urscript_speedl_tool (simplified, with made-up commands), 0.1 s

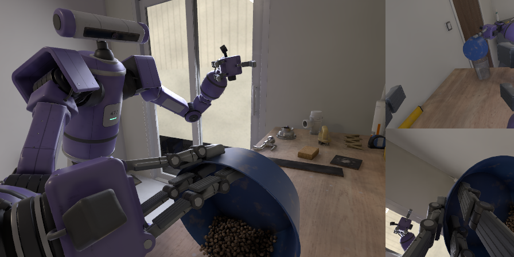R 17 112 247, 83 -6 56, 21 96 -21, 14. L 168 0 853, 2 7 -100, -99 14 -1, 128. Camera 424, -1 26 97, 100 5 0

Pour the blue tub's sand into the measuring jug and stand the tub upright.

right: speedl(in_tool([0.009, 0.001, -0.026, 0.19, 0.06, 0.06]), a=5)
right: rq_move(254)
left: speedl(in_tool([0.000, 0.000, 0.000, 0.00, 0.00, 0.00]), a=5)
left: rq_move(0)
